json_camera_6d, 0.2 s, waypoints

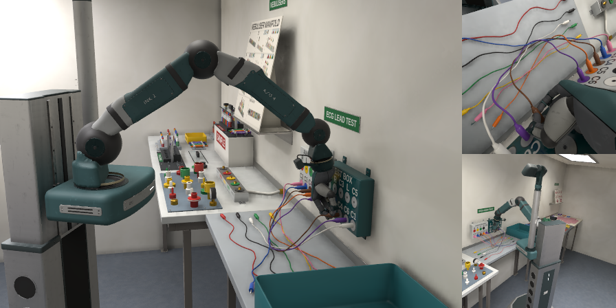R 280 173 1279, 40 84 -37, -14 46 88, 0, tips 20 35 106, 18 56 109, 7 45 63. Base. Camera 575, 0 -98 -22
{"arm": {"position": [0.280, 0.173, 1.279], "rotation": [-0.906, 0.301, -0.297, -0.137, 0.456, 0.879], "gripper": 0.000, "thumb": [0.020, 0.035, 0.106], "index": [0.018, 0.056, 0.109], "middle": [0.007, 0.045, 0.063]}, "base": [0.000, 0.000, 0.000]}

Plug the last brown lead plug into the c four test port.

{"arm": {"position": [0.288, 0.172, 1.279], "rotation": [-0.906, 0.303, -0.296, -0.134, 0.458, 0.879], "gripper": 0.000, "thumb": [0.020, 0.052, 0.096], "index": [0.023, 0.037, 0.095], "middle": [0.007, 0.045, 0.063]}, "base": [0.000, 0.000, 0.000]}
